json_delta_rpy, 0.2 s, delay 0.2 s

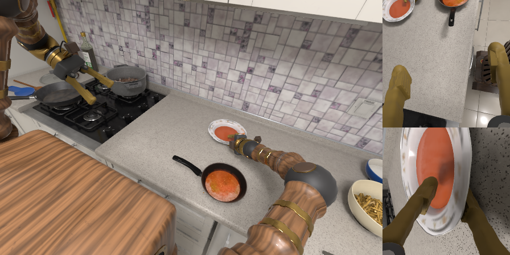R 703 -135 30, 67 48 -57, -46 -33 -82, 24. L 362 267 333, 26 -71 -66, -93 -36 2, 100. Camera 36 -207 624, 70 31 -64, 46 -89 7

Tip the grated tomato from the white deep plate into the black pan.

{"right": {"rotation": {"roll": -0.1, "pitch": -0.2, "yaw": -0.2}, "grip": 0.00}}
